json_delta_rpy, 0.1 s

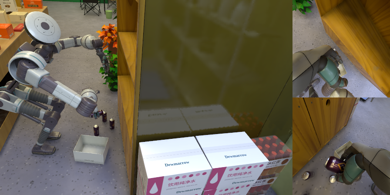R 533 49 377, 6 41 -91, 29 -88 -37, 51, tips 22 25 153, 29 96 154, 6 97 154. L 625 199 793, 15 -87 -47, -23 -50 84, 62, tips 21 -17 153, 30 -100 155, 6 -99 155. Base. Camera 804 -1531 1657, 11 82 -56, 99 -8 7

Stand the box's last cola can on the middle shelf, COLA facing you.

{"right": {"position": {"x": 2.6, "y": 12.2, "z": 13.7}, "rotation": {"roll": 0.4, "pitch": -1.6, "yaw": 2.1}, "grip": 0.31}, "left": {"position": {"x": -14.1, "y": 8.1, "z": -16.8}, "rotation": {"roll": 0.5, "pitch": 1.8, "yaw": 1.5}}}
